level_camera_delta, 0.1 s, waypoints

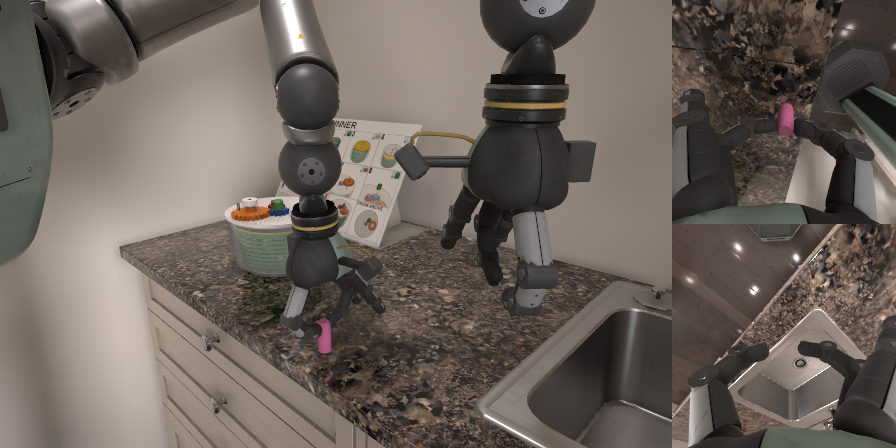R 140 187 370, -2 100 1, -1 -1 100, 30, tips 0 -25 129, 23 103 129, 0 22 131, -23 102 130. L -23 339 572, 5 100 4, -70 6 -72, 14, tips 0 18 129, 23 -91 139, 0 -14 130, -23 -91 139. Base. Camera 386, -1 31 95, 100 2 0

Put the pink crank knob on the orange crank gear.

R499499500500500500501t500500500i500500500m500500499r500501499 L490430570500480500487t500497499i500502502m500506498r500505503 B500500500
